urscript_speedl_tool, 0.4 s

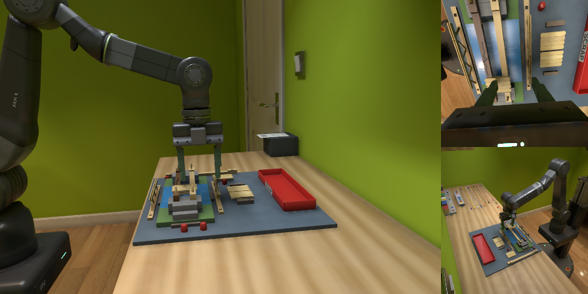R -56 211 708, 0 100 0, 99 0 10, 69. Base. Camera 1148, -1 21 98, 100 4 0

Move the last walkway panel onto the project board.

speedl(in_tool([-0.024, -0.082, -0.001, 0.00, 0.00, 0.00]), a=5)
rq_move(95)
set_base([0.000, 0.000, 0.000])
